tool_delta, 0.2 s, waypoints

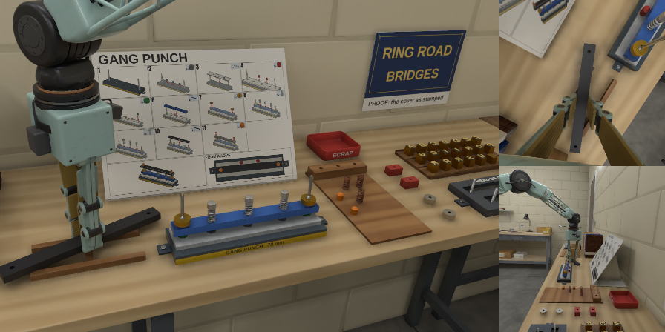R -249 495 644, 0 100 0, 67 0 -74, 27. Camera 533, 3 48 88, 100 -6 0

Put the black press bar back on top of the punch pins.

R500500488500500500473
